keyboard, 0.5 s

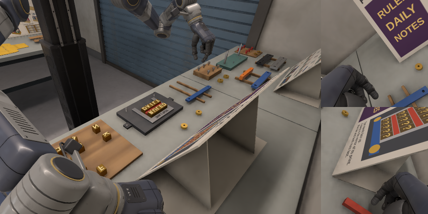R -24 416 179, 0 100 0, 88 0 47, 14, tips 15 27 124, 15 67 125, 6 44 74, -10 40 66, -22 39 59. L 179 281 744, 0 100 0, -74 0 67, 10, tips 15 -29 124, 15 -64 125, 6 -43 74, -10 -40 66, -21 -39 60. Base. Camera 1305, 3 59 81, 100 -5 0

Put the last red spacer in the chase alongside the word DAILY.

R> a1 f12 w5 k1
